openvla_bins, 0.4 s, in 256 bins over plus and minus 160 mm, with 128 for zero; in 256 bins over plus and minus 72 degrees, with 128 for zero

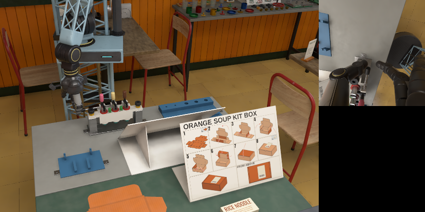R -385 8 1539, -1 83 55, -46 -50 73, 22, tips 0 -24 175, 30 119 162, 0 21 178, -30 120 161. Base. Camera 1786, 3 -83 -55

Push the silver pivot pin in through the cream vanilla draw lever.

121 121 135 128 107 116 37 128 128 128 128 129 128 128 128 128 128 129 128 128 128 128
